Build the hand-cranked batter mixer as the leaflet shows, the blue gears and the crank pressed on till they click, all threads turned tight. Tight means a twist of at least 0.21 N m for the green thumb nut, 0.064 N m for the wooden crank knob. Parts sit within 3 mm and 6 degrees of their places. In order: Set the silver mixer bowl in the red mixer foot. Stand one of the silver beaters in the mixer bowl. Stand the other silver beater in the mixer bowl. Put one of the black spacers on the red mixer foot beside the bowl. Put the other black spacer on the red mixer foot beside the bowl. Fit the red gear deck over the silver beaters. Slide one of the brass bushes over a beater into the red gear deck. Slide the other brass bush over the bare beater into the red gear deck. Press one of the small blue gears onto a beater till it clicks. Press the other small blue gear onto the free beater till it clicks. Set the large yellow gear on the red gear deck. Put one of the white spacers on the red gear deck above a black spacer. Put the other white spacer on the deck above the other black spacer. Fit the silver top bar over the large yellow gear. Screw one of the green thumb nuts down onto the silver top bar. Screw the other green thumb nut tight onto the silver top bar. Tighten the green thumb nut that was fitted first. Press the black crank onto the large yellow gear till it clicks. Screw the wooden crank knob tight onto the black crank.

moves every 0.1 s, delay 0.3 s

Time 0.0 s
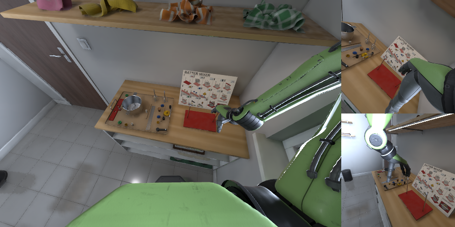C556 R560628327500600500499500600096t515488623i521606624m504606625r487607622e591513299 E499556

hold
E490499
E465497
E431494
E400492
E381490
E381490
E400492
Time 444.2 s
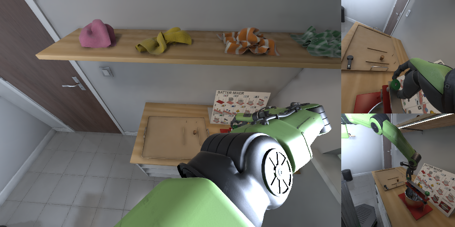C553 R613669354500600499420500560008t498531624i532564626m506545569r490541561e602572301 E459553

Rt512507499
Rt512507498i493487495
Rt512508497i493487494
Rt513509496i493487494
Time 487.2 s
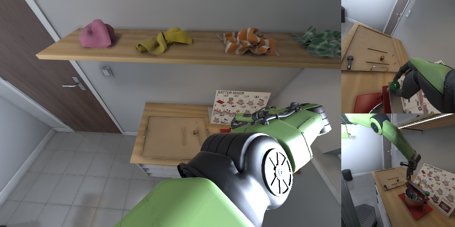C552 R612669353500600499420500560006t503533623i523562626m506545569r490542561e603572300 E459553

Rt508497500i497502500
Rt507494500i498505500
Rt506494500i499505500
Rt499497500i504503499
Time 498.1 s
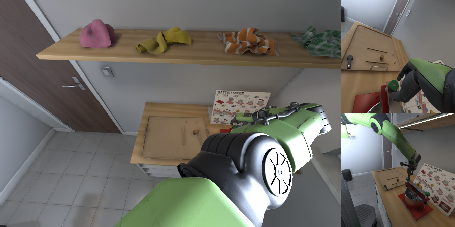C552 R613669354500600499420500560022t515521625i515573626m506544573r490540565e602572301 E459553

hold
R500495500500496500500
R500491500500493500500
R500489501500492500500
R499491500500493500500
R499494500
hold
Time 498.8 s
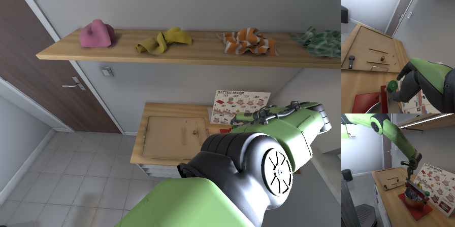C552 R613667354500600499417500556022t515521625i515573626m506544574r490540566e602571302 E459553

hold
hold
hold
hold
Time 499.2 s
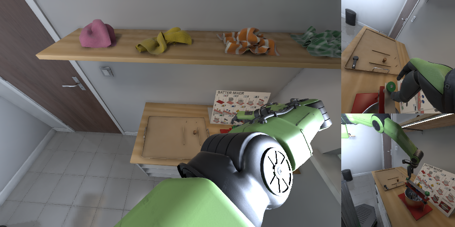C552 R613664354500600499414500551022t515521625i515573626m506544574r490540566e602570303 E459553

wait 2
Ri500501500m500500501
Rt500493501i501509501m499501511
Rt500481501i502518501m499510532
Rt500472499i506527499m498539546
Rt500474497i505520498m500559537
Ri503513498m501545518
Ri503506499m502526503
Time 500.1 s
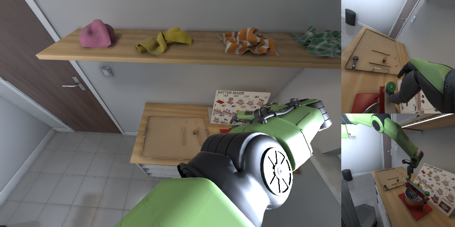C552 R613664354500600499414500551043t515509626i517587627m505547597r490540566e602570303 E459553

Rm501511500
Ri502501500
hold
R499499499500499500500t500504502i500498501m500499500
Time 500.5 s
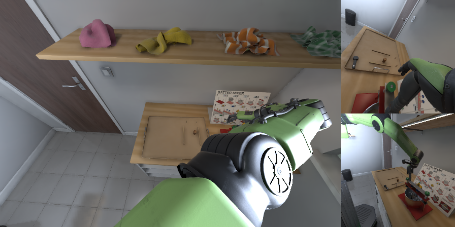C552 R613664354500600499414500551096t515488623i522605625m506601625r490540566e602570303 E459553

R499495501499496500500t500516502i500489501m500490500
R497488503499492499500t500517502m500488500
R486485511499489500500t501512501i500490500m500488500
R471487518499489501500i500491499m500488500
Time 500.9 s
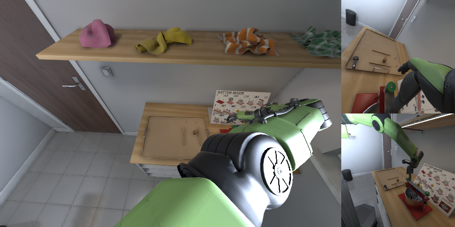C552 R613664354500600499413500550096t515489623i523604625m506605625r490540566e602570303 E459553

R462493522499491501500t500500498i500490500m500488500
R462497521500493501500t500500498i500489500m500488500
R468500517501495501500t500506499i500488500m500488500
R473501513502497500500t500510500m500495500
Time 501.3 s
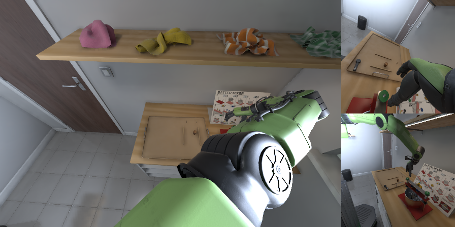C552 R605660359500600498407501537068t516505626i523588625m506589625r490540566e600566308 E459553

R478501509502498500500t500510500m500495500
R483500507501498499500t500505500i501500500m500499500
R490500504i500497499m500495499
Rt500503500i500499500m500499500
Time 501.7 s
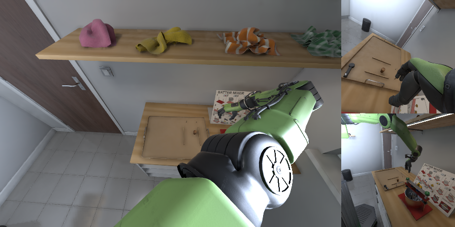C552 R593659365500600499405500531050t515511625i523576625m506577625r490540566e597562314 E459553

R499500500t500501500
Rt500507499i500497500m500498500r500500499
Rt500501500i501500500m501500500r500500501
Rt500502500i500501500m500501500r500500501 B500500493
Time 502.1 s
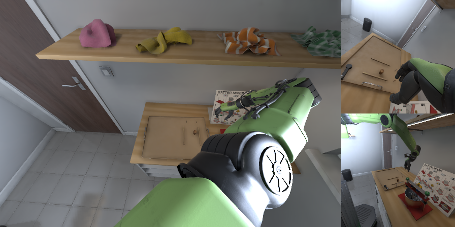C552 R589659367500600499405501530043t515516625i523574625m506574625r490540566e596561316 E459553

B500500477
R501500499 B500500458
Rr500500499 B500500447
B500500449
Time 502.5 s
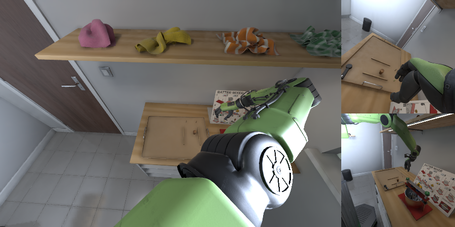C552 R589659367500600499405501530040t515518624i524574625m506574625r490540567e595561316 E459553

B500500463
hold
R496499502
hold
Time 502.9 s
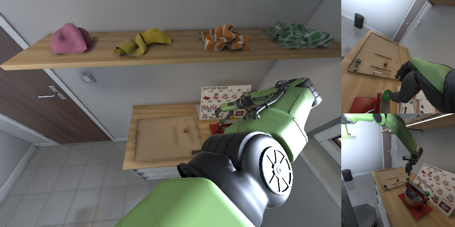C552 R589660367500600499405500530040t515519625i523574625m506575625r490540566e593561317 E459553

hold
hold
hold
hold
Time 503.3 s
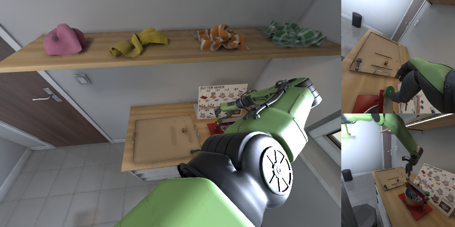C553 R589659367500600499405501530040t515519625i523574625m506575625r490540566e596561315 E459553

hold
R499500500
R500504500500504500500
R501508499500508500500
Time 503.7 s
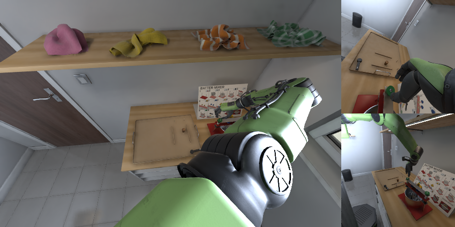C552 R589659367500600499405501530040t515519625i523574625m506575625r490540566e595561316 E459553

R502511499500512500500
R502513499500514500500
R501513499501514500500
R500512499501512500500
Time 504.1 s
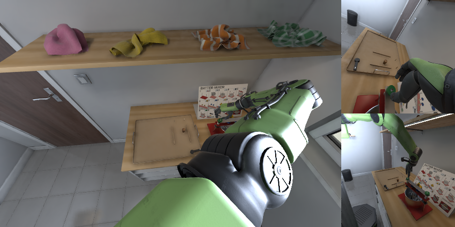C552 R589661367500600499407501537040t515519625i523574625m506575625r490540566e596562315 E459553

R500510500500510500500
R500509500500509500500
R500507501500507500500
R500505500500506500500
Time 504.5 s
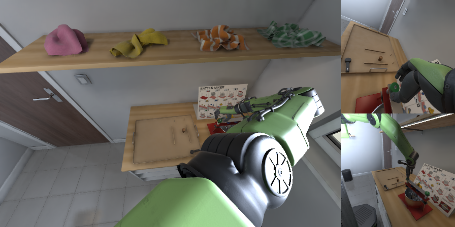C552 R590667367500600500415500553040t515519625i523574625m506575625r490540566e598565311 E459553

hold
hold
hold
hold
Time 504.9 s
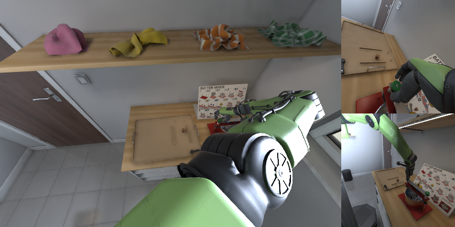C552 R590669367500600499421500561040t515519625i523574625m506575625r490540566e599567309 E459553

hold
R500500500
hold
R500500500
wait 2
R500500500503495499500
R499500499505489497500
R499500499506486496500
R499500499506486496500
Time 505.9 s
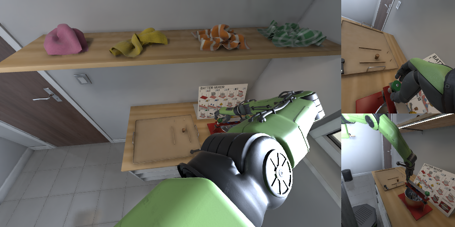C552 R590669367500600499421500561040t515519625i523574625m506575625r490540566e599567309 E459553

R499500499506488497500
R499500499505490498500
R500500499
hold
